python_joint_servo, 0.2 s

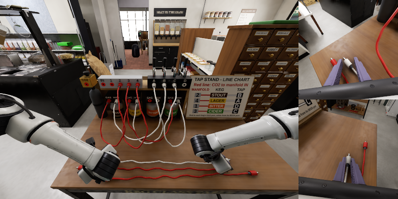R joints 97 36 -134 117 -117 96 -13, 383 -363 17, 12 -70 -71, -98 -17 0, 16. L joints 92 28 -131 125 -128 100 -17, 391 279 17, 39 59 -71, 83 -56 0, 40. Torso joints 348. Base. Head 0 35. Camera 157 0 534, 82 0 -57, 0 -100 0
right.servo_j([1.689, 0.634, -2.345, 2.043, -2.039, 1.670, -0.220])
right.gripper.move(0.016)
left.servo_j([1.607, 0.481, -2.285, 2.183, -2.237, 1.748, -0.293])
left.gripper.move(0.040)
torso.move(0.348)
base.move(0.000, 0.000, 0.000)
head.move(0.000, 0.611)

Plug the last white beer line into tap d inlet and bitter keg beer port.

right.servo_j([1.689, 0.638, -2.348, 2.044, -2.047, 1.661, -0.222])
right.gripper.move(0.000)
left.servo_j([1.603, 0.479, -2.287, 2.180, -2.240, 1.746, -0.291])
left.gripper.move(0.000)
